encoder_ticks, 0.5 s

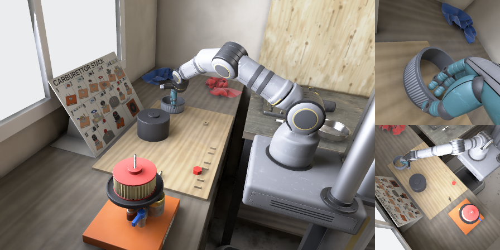R joints 2 61 -41 75 18 25 35, 557 -316 881, 0 0 -100, 42 -91 0, 18, tips 13 25 105, 20 55 105, 5 55 106. Torso joints 585. Base. Camera 209 779 1430, 21 -84 -49, -95 -29 9
2068,2748,1587,2897,2250,2330,2447,18,13,25,105,20,55,105,5,55,106,585,0,0,2048

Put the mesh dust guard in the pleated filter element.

2070,2752,1589,2896,2251,2327,2449,8,13,31,105,20,51,106,5,49,106,585,0,0,2048
